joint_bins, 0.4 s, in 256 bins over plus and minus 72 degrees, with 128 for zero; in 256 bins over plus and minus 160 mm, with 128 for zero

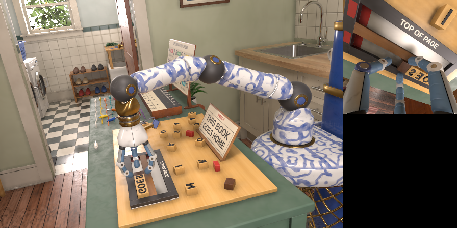R joints 10 63 60 49 -50 89 -61, 639 120 45, 0 1 -100, -3 100 1, 42, tips 0 -29 147, 25 15 147, -25 15 147. Torso joints 413. Base. Camera 645 862 480, -16 -92 -35, -97 21 -11

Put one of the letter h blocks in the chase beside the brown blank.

140 120 128 139 133 127 133 83 128 127 128 129 129 128 127 129 128 128 128 128 128
